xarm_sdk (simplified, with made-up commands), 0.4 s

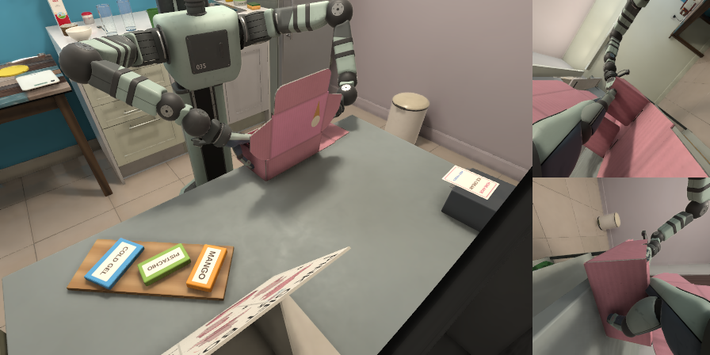R 530 -44 849, 50 21 -84, -22 97 11, 6, tips 13 29 104, 17 47 104, 4 48 104, -10 48 102. L 464 180 828, 13 -53 -84, -17 82 -55, 25, tips 46 -87 63, 23 -121 81, 4 -129 85, -17 -120 83. Base. Camera 1153 -325 1379, -68 35 -65, 47 88 -3
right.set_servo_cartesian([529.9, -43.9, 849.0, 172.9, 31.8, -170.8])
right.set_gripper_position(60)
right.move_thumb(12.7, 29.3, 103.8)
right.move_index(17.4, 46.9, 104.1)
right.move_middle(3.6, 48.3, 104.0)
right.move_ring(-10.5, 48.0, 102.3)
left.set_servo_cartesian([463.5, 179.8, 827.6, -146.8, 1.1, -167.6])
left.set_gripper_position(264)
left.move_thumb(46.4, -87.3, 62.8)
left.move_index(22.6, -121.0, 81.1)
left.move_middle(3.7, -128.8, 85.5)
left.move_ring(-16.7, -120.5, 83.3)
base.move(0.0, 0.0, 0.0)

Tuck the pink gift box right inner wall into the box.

right.set_servo_cartesian([529.7, -42.2, 827.3, 173.1, 31.2, -170.4])
right.set_gripper_position(0)
right.move_thumb(13.5, 39.1, 100.8)
right.move_index(17.4, 43.9, 103.0)
right.move_middle(3.6, 49.4, 103.7)
right.move_ring(-10.4, 46.5, 101.7)
left.set_servo_cartesian([457.2, 183.9, 802.9, -150.5, 0.1, -167.6])
left.set_gripper_position(103)
left.move_thumb(44.8, -88.2, 62.5)
left.move_index(31.1, -100.8, 96.7)
left.move_middle(3.7, -128.5, 85.8)
left.move_ring(-19.2, -112.0, 90.8)
